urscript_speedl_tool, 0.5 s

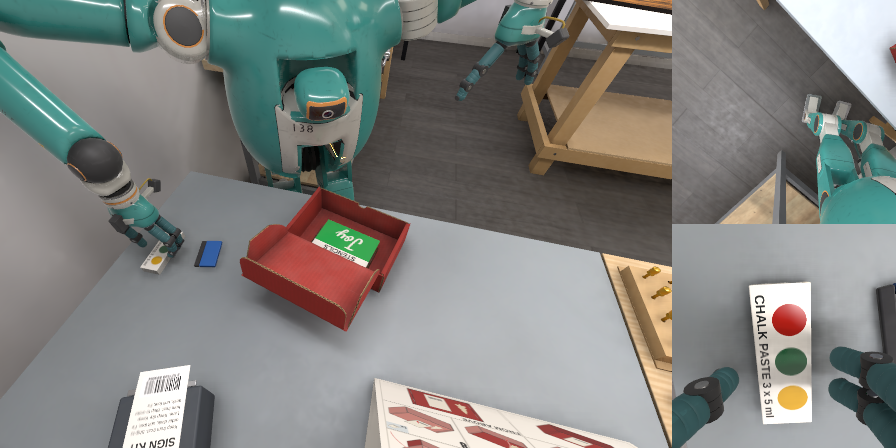R -384 568 395, 0 100 -1, 98 -1 -21, 60, tips 0 -39 146, 12 38 147, -12 38 146. L 329 303 612, 0 100 1, -89 0 -45, 126, tips 0 88 137, 12 -88 138, -12 -87 138. Base. Camera 607, 2 78 63, 100 -2 0

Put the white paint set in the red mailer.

speedl(in_tool([0.007, 0.001, 0.019, 0.00, 0.00, 0.00]), a=5) # right
rq_move(134) # right
set_thumb([0.000, 0.000, 0.000]) # right
set_index([0.000, 0.000, 0.000]) # right
set_middle([0.000, 0.000, 0.000]) # right
speedl(in_tool([0.000, 0.000, 0.000, 0.00, 0.00, 0.00]), a=5) # left
rq_move(0) # left
set_thumb([0.000, 0.000, 0.000]) # left
set_index([0.000, 0.000, 0.000]) # left
set_middle([0.000, 0.000, 0.000]) # left
set_base([0.000, 0.000, 0.000])
